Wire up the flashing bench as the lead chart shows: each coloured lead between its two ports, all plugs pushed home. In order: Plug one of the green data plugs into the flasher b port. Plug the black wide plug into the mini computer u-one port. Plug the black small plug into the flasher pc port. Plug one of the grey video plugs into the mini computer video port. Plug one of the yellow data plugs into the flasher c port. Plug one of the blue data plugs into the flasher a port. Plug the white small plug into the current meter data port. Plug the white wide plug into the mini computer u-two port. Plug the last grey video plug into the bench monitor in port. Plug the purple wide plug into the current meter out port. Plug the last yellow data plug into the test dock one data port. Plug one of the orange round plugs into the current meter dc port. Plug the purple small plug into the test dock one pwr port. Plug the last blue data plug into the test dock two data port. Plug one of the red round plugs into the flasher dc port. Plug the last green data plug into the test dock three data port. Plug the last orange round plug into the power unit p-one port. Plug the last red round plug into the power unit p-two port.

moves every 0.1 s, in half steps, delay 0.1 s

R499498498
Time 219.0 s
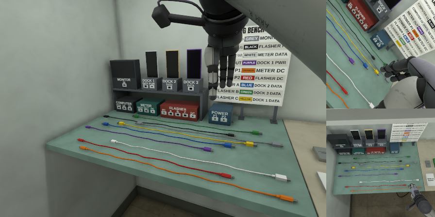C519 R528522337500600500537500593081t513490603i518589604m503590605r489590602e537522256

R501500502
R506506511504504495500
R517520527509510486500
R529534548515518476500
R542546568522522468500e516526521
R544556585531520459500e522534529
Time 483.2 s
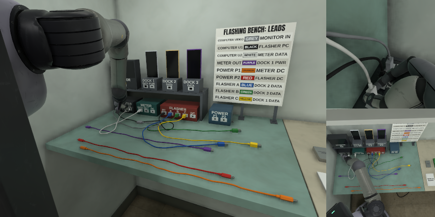C519 R448584492542573554419504558004t516526604i513549605m506538553r492537547e465490415

Rt497519492
hold
hold
R506498503
R504498498t496519493
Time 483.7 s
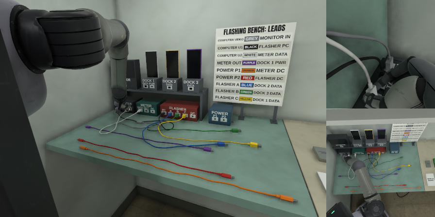C519 R448584492542573554419504558005t517526604i513548605m506538553r492537547e465490415

R502498495
R500498491
R497498490
R494498488
R494498489
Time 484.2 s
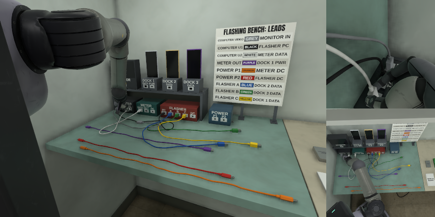C519 R448584491542573554419504558005t511526604i513549605m506538553r492537547e465489415

Rt504520493
hold
hold
hold
R482488482500496500500e504486498
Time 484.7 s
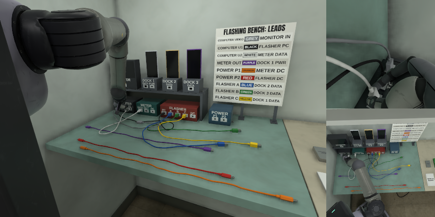C519 R448584490542573554419504558004t510526604i513548605m506538553r492537547e464488415

R461480464501492502500e498472496
R435474441501488502500e488460495
R415476425504484503500t506520493e478458493
R402486411504482503500e469464493
R397498407504482503500e464480496
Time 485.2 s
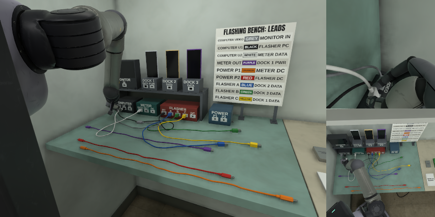C519 R437581481538573557415502553005t510526604i513548605m506538553r492537547e463483414

R404516412502482504500e462500500
R418532425501484502500e461518503
R444544448501488502500
R466546470
R485534488
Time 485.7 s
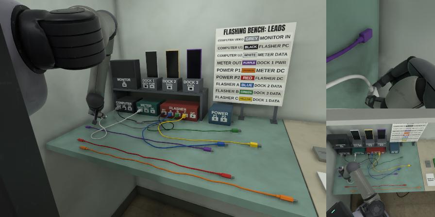C519 R421585466530572562410500543005t512526604i513548605m506538553r492537547e456483414

hold
hold
hold
hold
Rt503511497i502491497
Rt499500500i500499500
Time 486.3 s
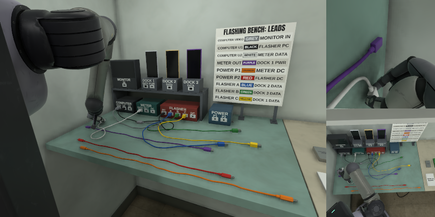C519 R420589466529572562410500543005t512526604i513548605m506538553r492537547e454487414

Rt500498500i500501500
Rt500497500i499502500
Rt500497500i499503500
Rt501495500i499508500m500500502r500499502
Rt501495500i499508499m500499504r500499504
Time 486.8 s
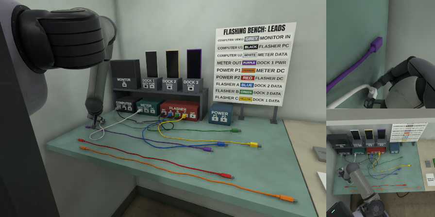C519 R420589466529572562410500543010t511522604i513552606m506538553r492537547e454487414

Rt501497500r500499504
Rt501501500i500502500m500499506r500499505
Rr500499504
Rm500500504r500499504
hold
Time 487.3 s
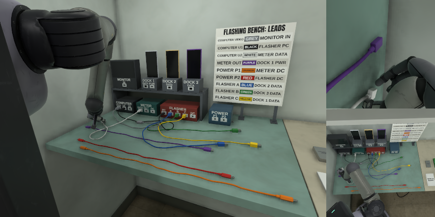C519 R420589466529572562410500543015t512520604i512559605m506536560r492535553e454487414

Rm500500502
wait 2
R499474498
R499452498t500499501i500501500
R497434495
R496436488
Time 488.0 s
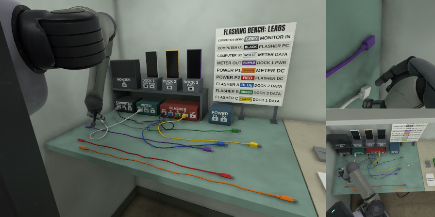C519 R420585466529572562410500543015t512520604i513559605m506536562r492534555e454484414

R496452488
hold
hold
hold
hold
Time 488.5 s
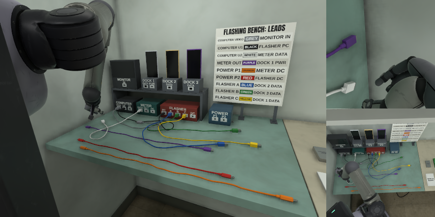C519 R419577464529572562410500543016t512519605i513559605m506536562r492534555e455476412

R500500500500492500500
R501502502500482500500i500499500
R504506503500468500500
R506510503500460500500
R508512503500454500500e581530505
R508512503500452500500t500501500
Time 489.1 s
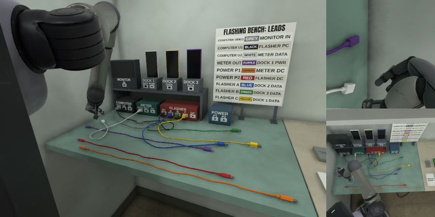C519 R419578465521572566405500530016t512519605i513559605m506536562r492534555e460478413

R508510503500450500500
R506510503500450500500
R506510503500454500500
R506508503501460502500e584560483
R510508506502464499500e564554485
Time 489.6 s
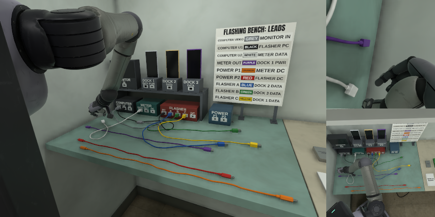C519 R420581466497573569400500497015t512520605i513559605m506536562r492534555e478486412

R512508510502462499500
R511512508502458499500
R507516505501456497500
R504524500499458498500
R503530501499470498500
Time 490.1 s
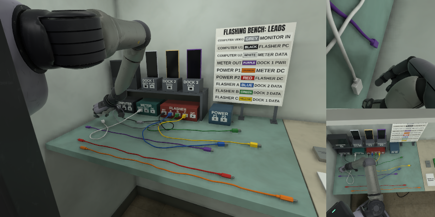C519 R421583468479572566405500470015t512520605i513559605m506536562r492534555e481492412

R502536499
R501528497500492500500
R499516498
hold
hold
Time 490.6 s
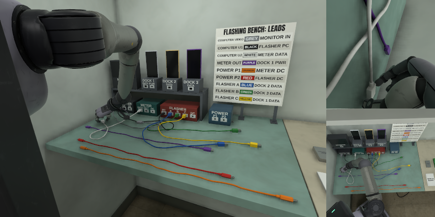C519 R422589468470572562410500457015t512520605i513559605m506536562r492534555e475495414

hold
Rt500506500i500495500
Rt500507500i500494500
Ri500494500
Rt500507500i500494500
Rt500506500i501494500
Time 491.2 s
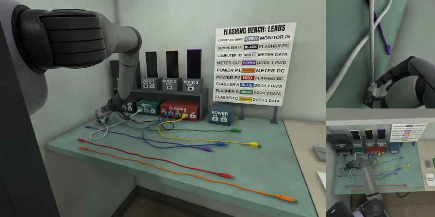C519 R422589468470572562410500457007t512526605i513554606m506536562r492534555e474496414

Rt501505499i501496499
Rt501511496i502489496m500500498r500500499
Rt502518493i503483493m500500497r500500498
Rt502519492i503481492
R498494496t502520492i503481492m500500497r500500498
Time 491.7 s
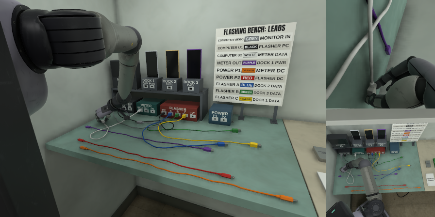C519 R422589468470572563410500457003t513528605i513551606m506536561r492534554e474496414

R498488496m500500497r500500498
R499480498r500500498
R499476498m500500497r500500498
R499472498
R499472498m500500497r500500498
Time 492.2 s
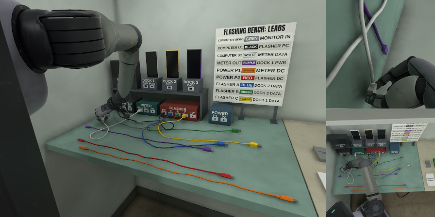C519 R422587468470572563410500457003t513528605i513551605m506536557r492534551e475494414

R499474498
R497478499
Rm500501499r500501498
hold
hold
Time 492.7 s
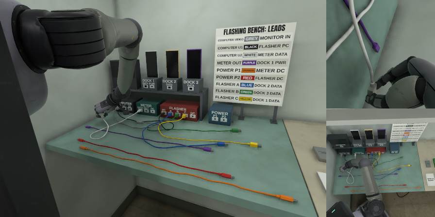C519 R422582468470572563410500457003t513528605i513551605m506537554r492535549e475490413

hold
R502476499500504500500m500501499r500501499
R506456503500508500500
R517452511500520500500e531464486
R527464517500532500500e545478483
